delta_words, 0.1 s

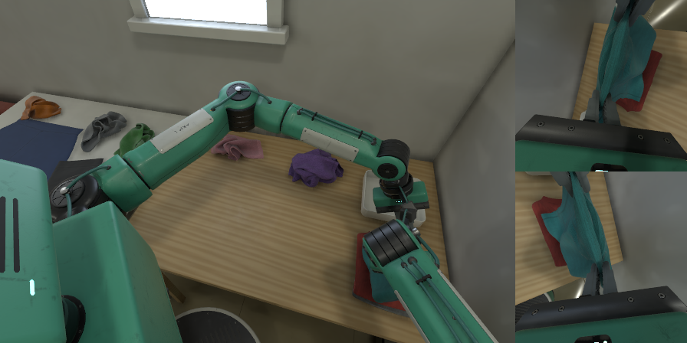R 308 636 210, 48 87 5, 83 -44 -34, 7. L 345 636 332, 37 87 -31, -88 44 17, 8. Base. Camera 871, -4 77 64, 100 5 0

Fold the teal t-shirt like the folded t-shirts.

R right 17 down 4 near 1 tipnear 1 cw 1 tipright 4 close 1 L right 18 down 3 near 1 tipnear 1 ccw 1 tipright 4 close 2
